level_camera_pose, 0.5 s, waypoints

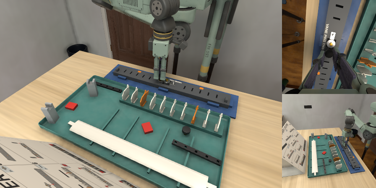R 67 403 569, 0 100 0, -25 0 -97, 24. Base. Camera 468, -2 67 74, 100 2 0
R517601392500600500475500403024 B500500500

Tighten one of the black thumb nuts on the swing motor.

R517601392500600500401500489018
